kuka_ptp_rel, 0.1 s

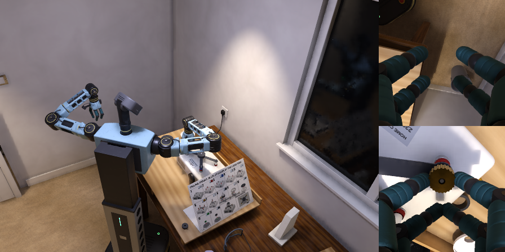R joints 97 71 -104 121 88 -82 -37, 403 -274 231, 0 0 -100, 6 100 0, 20, tips 18 -18 131, 19 19 132, -19 6 127, -19 -4 127. L joints 117 92 -89 125 -75 113 96, 331 372 400, 0 0 -100, 49 87 0, 28, tips 19 22 131, 19 -22 131, -19 -21 131, -19 21 131. Torso joints 760. Base. Camera -1129 -682 1607, 77 20 -60, 27 -96 3

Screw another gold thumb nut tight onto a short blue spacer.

R: PTP_REL {A1 -0.54, A2 1.04, A3 0.60, A4 0.36, A5 -0.12, A6 -0.17, A7 11.50}
R: GRIP(5.7)
L: GRIP(27.9)
